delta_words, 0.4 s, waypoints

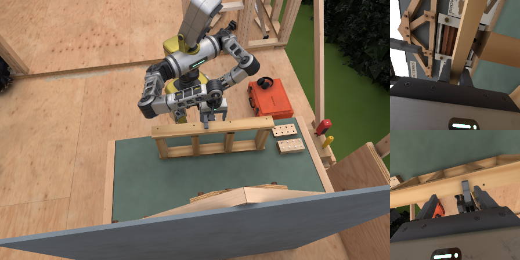R 46 964 647, 0 100 0, -100 0 -8, 86. L 14 1052 653, 8 0 -100, 0 100 0, 19. Base. Camera 1317, -3 85 52, 100 4 0

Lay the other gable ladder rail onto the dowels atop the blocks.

R right 0 tipaway 0 L up 1 away 1 tipaway 0 open 25 B500500500
